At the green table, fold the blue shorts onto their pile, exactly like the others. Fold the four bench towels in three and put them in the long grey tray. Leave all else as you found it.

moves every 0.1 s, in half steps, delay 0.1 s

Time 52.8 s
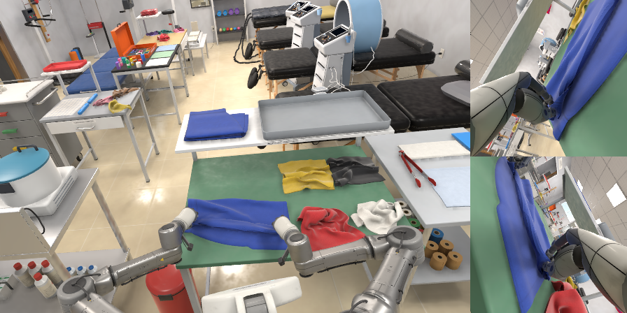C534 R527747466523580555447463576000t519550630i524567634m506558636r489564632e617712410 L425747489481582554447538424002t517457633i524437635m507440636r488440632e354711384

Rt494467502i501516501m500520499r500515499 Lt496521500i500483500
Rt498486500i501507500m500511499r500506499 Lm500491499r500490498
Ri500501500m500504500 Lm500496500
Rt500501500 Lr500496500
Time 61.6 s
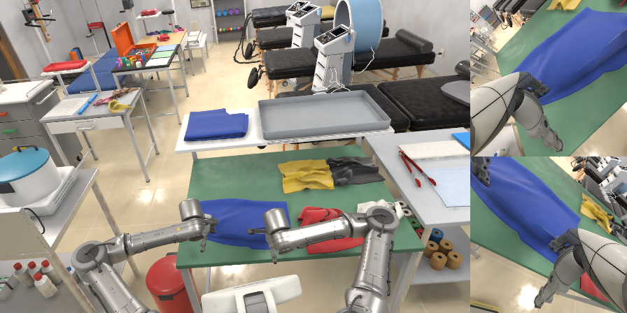C534 R512745441498598478509522597104t509490633i525613635m507613635r488613632e600698423 L448743458496597478481478404104t509510633i525389635m507387636r488387632e367691400

Re504484498
L500498496
hold
hold
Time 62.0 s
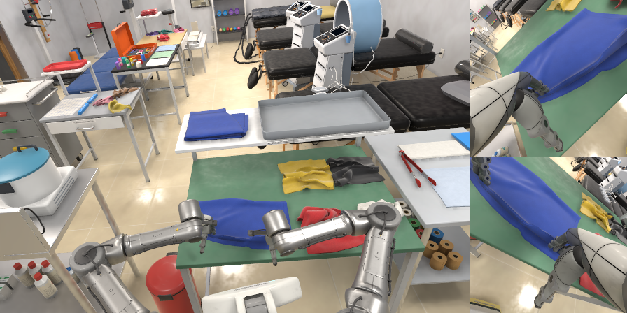C534 R512744439498598478509522597104t509490633i525613635m507613635r488613632e600696422 L448742457495597478481478404104t509510633i525389635m507387636r488387632e367691400

R501494488 L501492497
R502490479 L501482497
R503486477 L501472497
R502482479 L499466498
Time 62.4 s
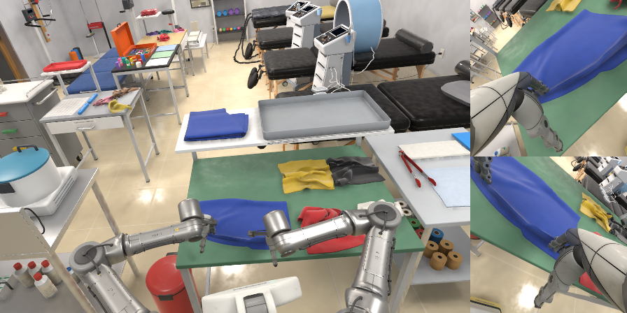C534 R512743437498598478509522597104t509490633i525613635m507613635r488613632e600694422 L448740457495597478481477404104t509510633i525389635m507387636r488387632e367689400

R501476487 L497462499
R499470494 L497462499
R499464498 L495464498
R501462497 L490464498
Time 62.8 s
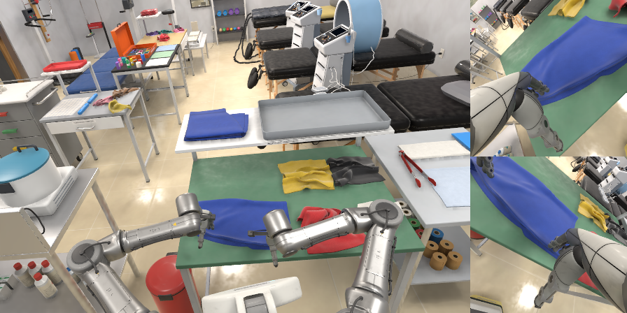C534 R512738435498598478509522597104t509490633i525613635m507613635r488613632e600690422 L447733457496597478481477404104t509510633i525389635m507387636r488387632e367685399

R501466497 L490470498
R501474497 L493478499
R500486500 L497488497
hold
